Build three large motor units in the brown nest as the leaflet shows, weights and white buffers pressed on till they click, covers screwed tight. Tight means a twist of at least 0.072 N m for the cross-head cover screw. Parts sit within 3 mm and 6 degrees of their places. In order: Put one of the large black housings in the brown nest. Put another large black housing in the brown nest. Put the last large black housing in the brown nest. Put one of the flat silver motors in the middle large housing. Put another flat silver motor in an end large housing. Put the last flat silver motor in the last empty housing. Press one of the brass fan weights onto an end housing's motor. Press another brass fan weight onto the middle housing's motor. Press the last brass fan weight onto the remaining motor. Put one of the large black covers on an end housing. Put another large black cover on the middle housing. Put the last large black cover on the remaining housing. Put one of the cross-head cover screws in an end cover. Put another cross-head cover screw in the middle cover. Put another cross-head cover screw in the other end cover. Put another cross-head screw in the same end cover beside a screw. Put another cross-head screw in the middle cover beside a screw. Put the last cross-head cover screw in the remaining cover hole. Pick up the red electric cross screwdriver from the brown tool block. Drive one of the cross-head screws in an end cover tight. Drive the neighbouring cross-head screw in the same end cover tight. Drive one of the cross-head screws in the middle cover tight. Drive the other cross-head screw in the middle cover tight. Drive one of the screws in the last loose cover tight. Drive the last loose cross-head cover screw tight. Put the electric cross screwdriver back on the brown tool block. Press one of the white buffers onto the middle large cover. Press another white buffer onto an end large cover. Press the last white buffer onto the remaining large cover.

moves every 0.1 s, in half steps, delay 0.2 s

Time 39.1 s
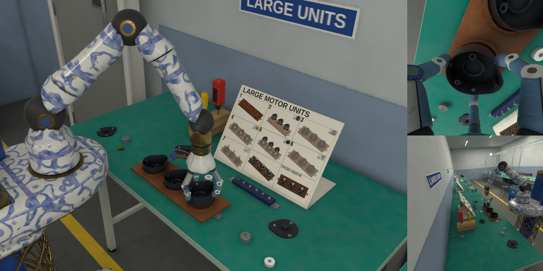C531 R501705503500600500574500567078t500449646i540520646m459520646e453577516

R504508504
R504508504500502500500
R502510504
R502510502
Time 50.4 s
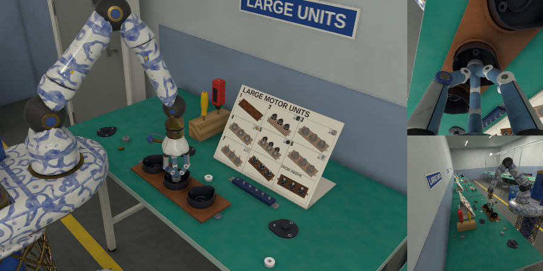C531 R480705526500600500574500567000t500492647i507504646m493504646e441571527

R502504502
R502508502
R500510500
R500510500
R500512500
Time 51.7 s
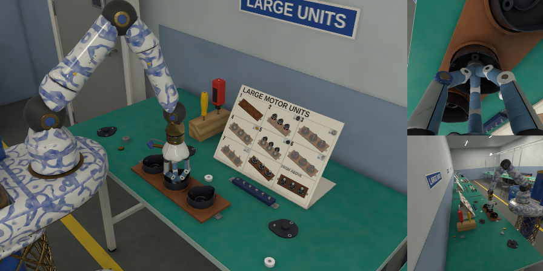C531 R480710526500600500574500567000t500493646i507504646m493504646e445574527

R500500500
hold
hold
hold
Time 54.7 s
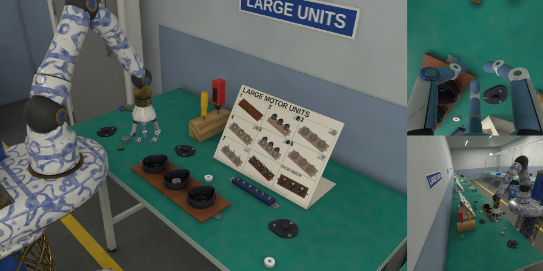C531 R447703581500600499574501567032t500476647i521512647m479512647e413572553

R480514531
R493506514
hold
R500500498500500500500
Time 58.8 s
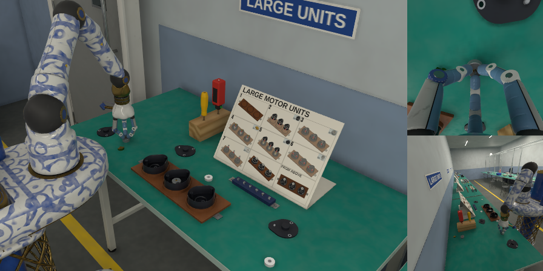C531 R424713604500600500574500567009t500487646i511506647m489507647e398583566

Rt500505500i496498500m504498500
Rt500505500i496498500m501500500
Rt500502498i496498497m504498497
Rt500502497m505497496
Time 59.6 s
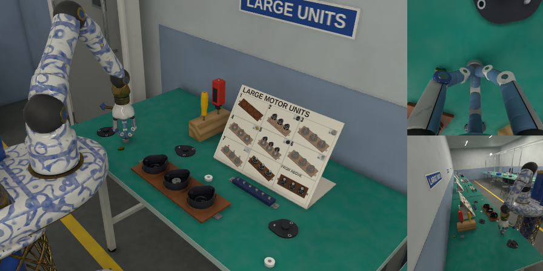C531 R424713604500600500574500567000t500492646i506504646m493504646e398583566

hold
R504482492
R513464479
R534458450
R554462421
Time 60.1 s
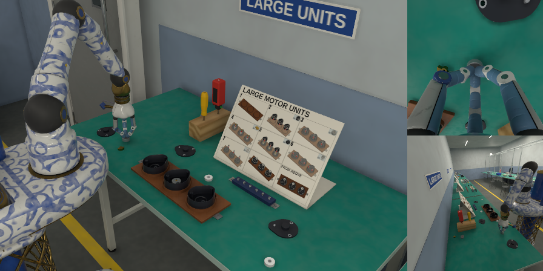C531 R425711603500600500574500567000t500492646i506504646m493504646e398582566

R565464403
R569464395m503497498
R569464395
R569466395
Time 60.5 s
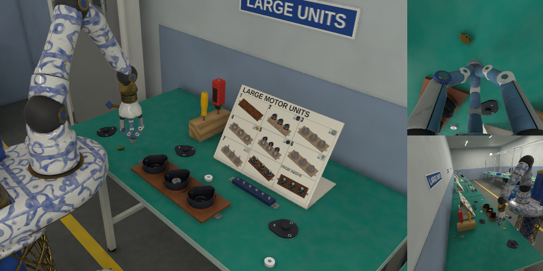C531 R436702585500600501574500567000t500492646i506504646m493504647e404572556

R571468393
R569476397
R560504409
R548534428
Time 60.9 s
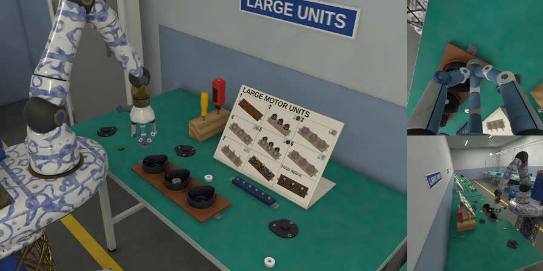C531 R451695562500600501574500567000t500491646i506504646m493504646e414564541

R528548459
R509544486
R500526498
hold
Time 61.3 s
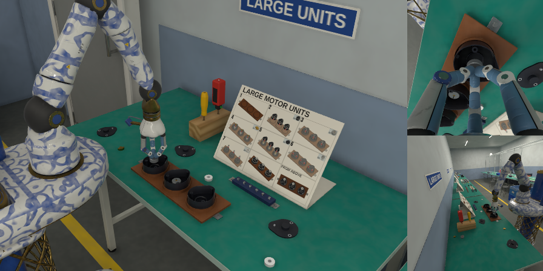C531 R459702550499600500574501567000t500491646i506504646m493503646e425566537

R500500500
hold
Rt500504498i498498499m504498498
R500504500
R500508500
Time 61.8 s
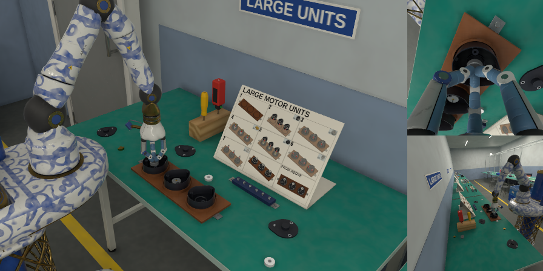C531 R459705550500600500574500567000t500491646i506503646m493503646e427568538

R502510502
R502512502
R500512500
R500510500
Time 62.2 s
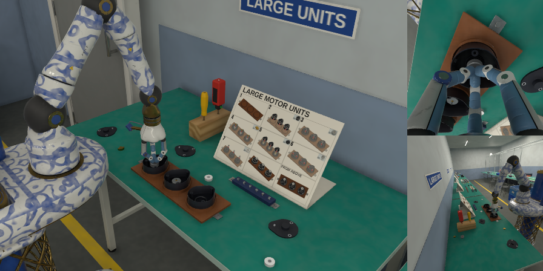C531 R459707550500600500574500567000t500492646i507503646m493504646e429569539

R500510500
R500510500
R500510500
R500510500
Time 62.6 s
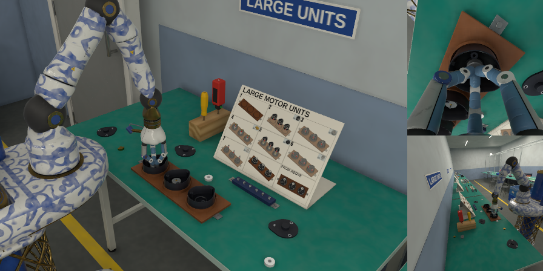C531 R459709550500600500574500567000t500492646i507503646m493504646e431571540

R498510500
R500500500
hold
R500500500
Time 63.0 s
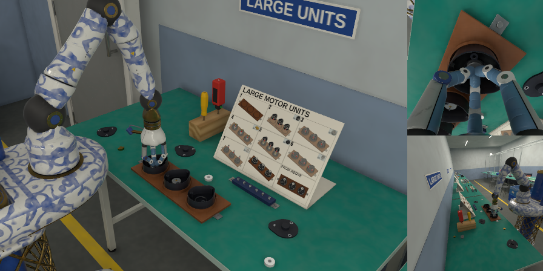C531 R459710550500600500574500567000t500492646i507503646m493504646e432571540

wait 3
Rt500501499i498499499m502498499
Rt500499500i500499500m500499500
Ri501501500m499501500
Rt500499500i502501500m498501500
Rt500498500i502502500m498502500
Rt500497500i503502500m497502500
Rt500497500i503502500m496502500
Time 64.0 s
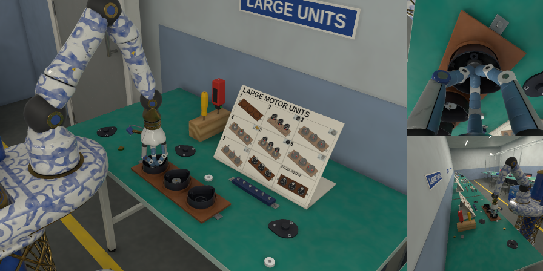C531 R459710550500600500574500567002t500490646i508504646m492504646e431571540

Rm497501500
Rm499501500
hold
R500490500
R500472500
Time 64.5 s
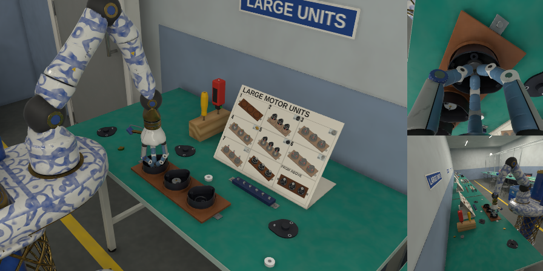C531 R459710550500600500574500567009t500487646i511506646m489506646e431571540

R494450508t500494500i505503500m494503500
R485428521t500489500i510506500m490505500
R476416539
R467412552
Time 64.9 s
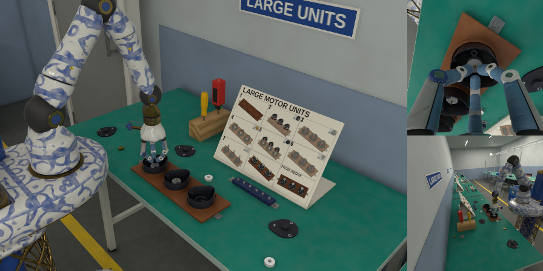C531 R459706550500600500574500567010t500487646i511506646m489507646e427567538

R463414560
R463418560m499501501
R470434551
R478458537
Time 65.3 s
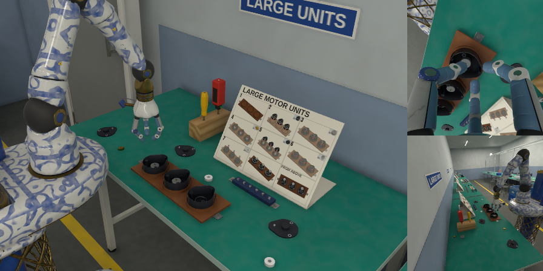C531 R454688559500600500574500567031t500476646i521512646m480511646e410559533

R487478521
R496492510
hold
hold
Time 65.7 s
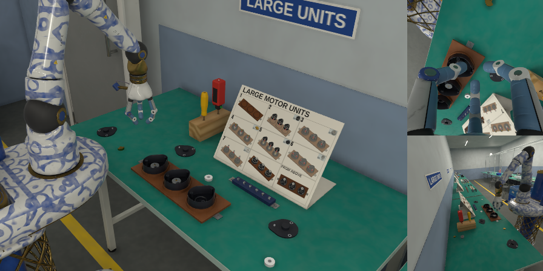C531 R448676569500600500575500567032t500476646i521512646m479512647e404556530

hold
B502500500
B506501500
B513503500
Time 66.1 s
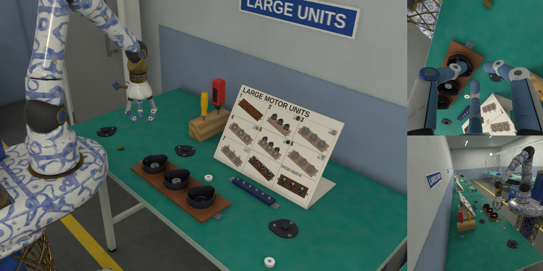C531 R447675570500600500574500567032t500476646i521512646m479512647e404556530

B520505500
B526506500
B532508501
B537509501
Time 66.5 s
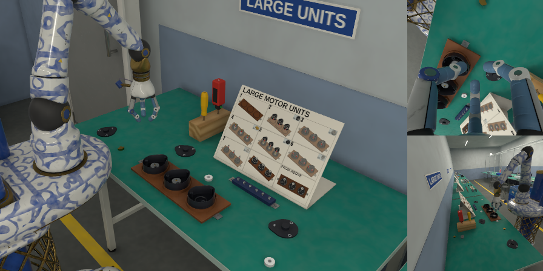C531 R450675574500600500574500567032t500476646i521512646m479512647e407556534

R500500502 B540509500
B543510500
B545510501
B546511501
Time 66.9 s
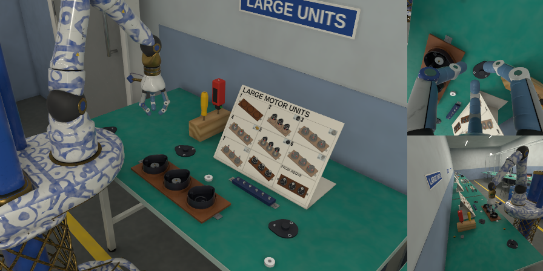C531 R459675587500600500574500567032t500476646i521512646m479512647e416556547

B545511500
B542510500
B539509501
B535508501
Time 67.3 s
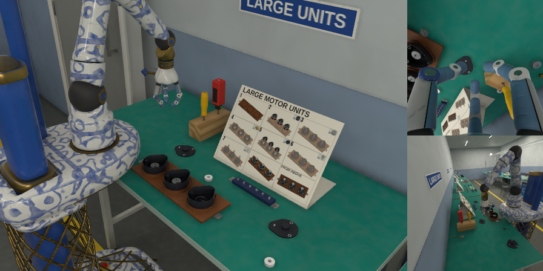C531 R470675604500600500574500567032t500476646i521512646m479512647e427556564

B531507500
B525505500
B518504500
B511503500
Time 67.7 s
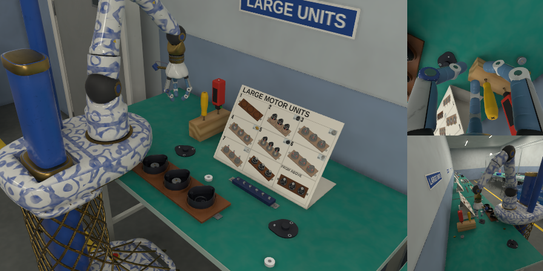C531 R479675617500600500574500567032t500476646i521512646m479512647e436556577

hold
hold
hold
hold
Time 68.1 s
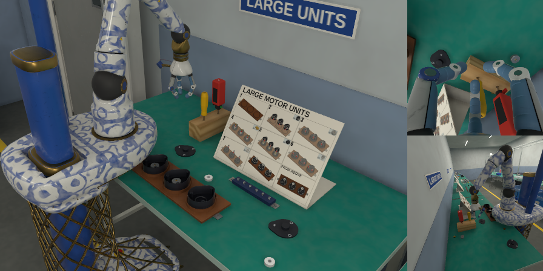C531 R482675622500600500574500567032t500476646i521512646m479512647e439556582

R502500502
R503500512
R509506528
R516528551
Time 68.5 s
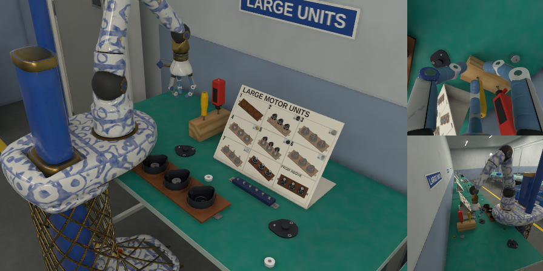C531 R482675622500600500574500567032t500476646i521512646m479512647e439556582

R521552569
R524566579
R528572583
R538576580
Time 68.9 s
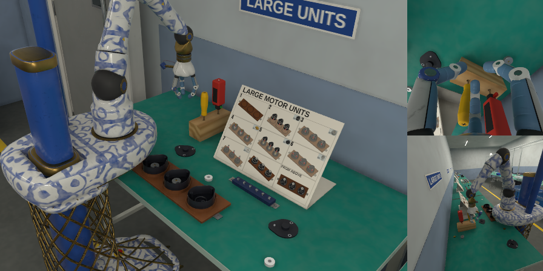C531 R485681632500600499574501567032t500476646i521512646m479512647e442562592

R549576572
R562568549
R569558527
R559544513
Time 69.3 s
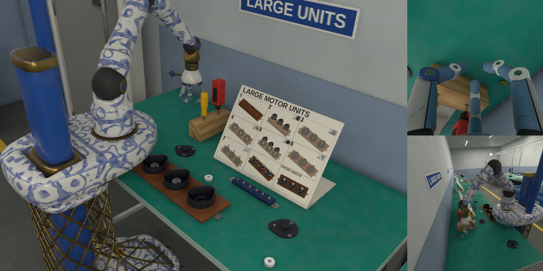C531 R493697649499600499574501567032t500476646i521512646m479512647e451578609

R540532504
R518516501
hold
hold
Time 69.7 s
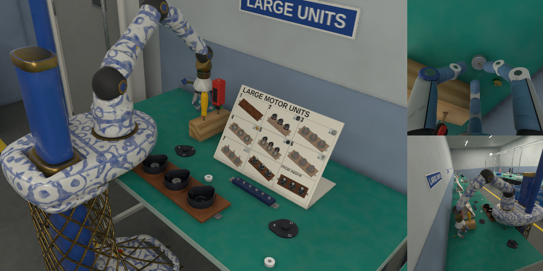C531 R504706652499600499574501567032t500476646i521512646m479512647e460589614

hold
R500508504t500505500i496498500m505497499
R500516510500502500500t500510500i491495500
R500520510t500504501m505497500
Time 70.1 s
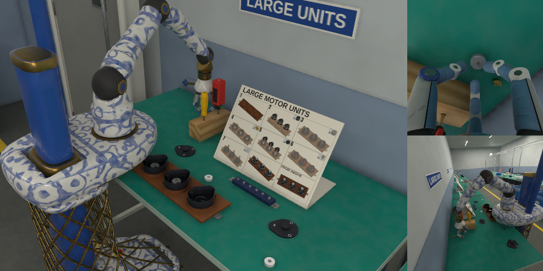C531 R506708652500600500574500567032t500476646i521512646m479512647e460589614

R500520504t500504500i496498500m504498500
R500512500t500503500i497499500m504498500
Rt500502499i498499499m502499499
Rt500504498i495497498m504498498
